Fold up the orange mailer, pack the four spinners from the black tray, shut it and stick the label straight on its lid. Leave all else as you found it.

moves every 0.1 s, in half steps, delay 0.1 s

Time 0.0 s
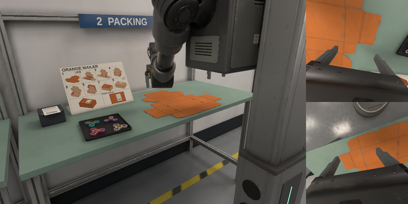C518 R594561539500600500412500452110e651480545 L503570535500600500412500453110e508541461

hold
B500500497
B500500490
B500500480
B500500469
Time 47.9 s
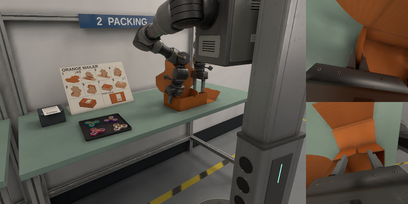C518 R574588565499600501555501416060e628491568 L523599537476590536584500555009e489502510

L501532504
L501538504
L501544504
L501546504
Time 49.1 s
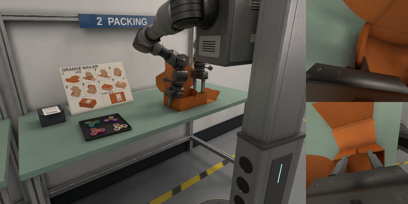C518 R574588565499600501555501416060e628491568 L523603537478592533583500555010e488504509

hold
R503522500
R503504500
R504484502499496498497
R510474507504486502500
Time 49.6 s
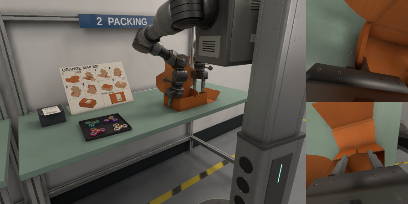C518 R574588565500600500555500416062e628491568 L523603537478592532583501555010e488504509

R517472517511474505500
R527486525516460508500 L496518508
R530496532519450513497 L497510510
R535502532520444515500
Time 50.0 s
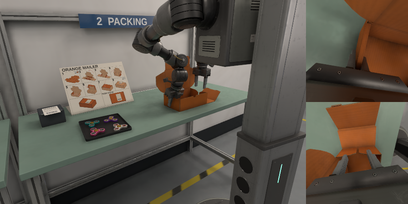C518 R578583568496600507568508427057e634486570 L523603537478592532583501555010e488504509

R538500532522442514497 L497508510
R538498529522442514500e586492500
R535500529522442514497
R534500527520442515500
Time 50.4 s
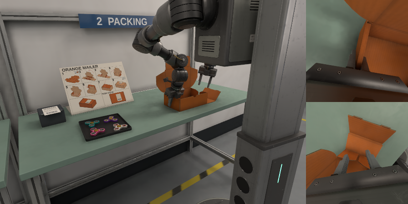C518 R585582574482597517589524461051e650485571 L524603537478592532584501555010e488504509

R534500527520444515497
R537500528523442515500
R537500528523442515497
R541504530523442515500e590508471
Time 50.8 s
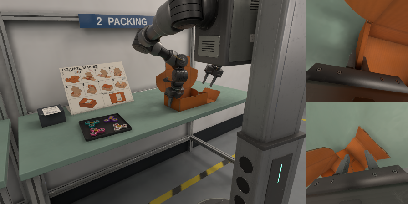C518 R592582579465591520593535503045e670486568 L524603537478592532584501555010e488504509

R542508534520444515497
R540518535518454512500
R538530539514466510497
R540550545506480505500
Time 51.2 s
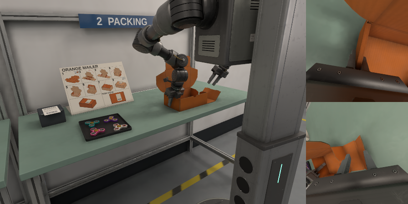C518 R600583585449584517581540542039e685488562 L524603537478592532584501555010e488504509

R540562550501492502497
R527546535
R509520513500502500497
hold
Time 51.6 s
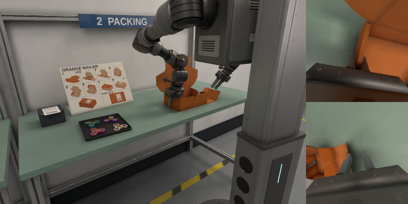C518 R608593594446583514576541550033e687494561 L524603537478592532584501555010e488504509

R497500500500500500497
hold
R500502503500500500497
hold
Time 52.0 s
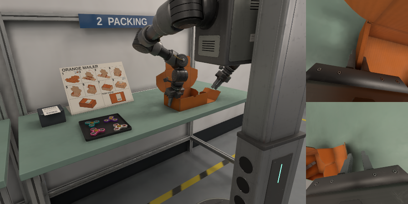C518 R608593594446583515576541550027e687494561 L524603537478592532584501555010e488504509

R500502500500500500497
hold
R498502501500500500497
hold
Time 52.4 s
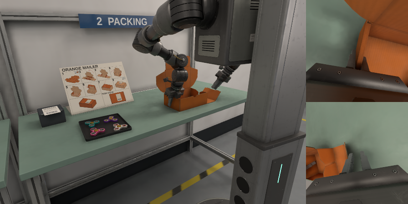C518 R608593594446583515576541550021e687494561 L524603537478592532584501555010e488504509

R500502503500500500497
hold
R500500500500500500497
hold
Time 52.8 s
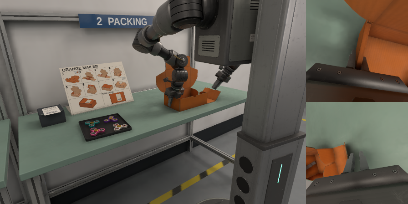C518 R608593594446583515576541550015e687494561 L524603537478592532584501555010e488504509

R498502501500500500497
R500502503
R497512500498500501500
R491536494493502507500
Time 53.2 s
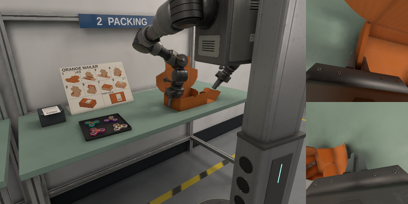C518 R608593594446583515576541551009e687494561 L524603537478592532584501555010e488504509

R481552487491502511500
R469544480493502510500
R460522475496502508503
R452504470498500504503e477512506
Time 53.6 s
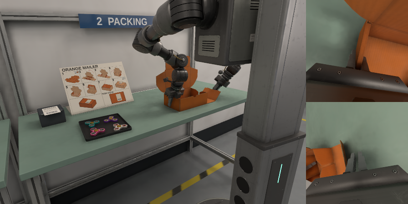C518 R604601591441580512574548548009e684501560 L524603537478592532584501555010e488504509

R452492470500500503503e480498510
R457478474500500500503
R464468477500500500503
R469458480502500496503
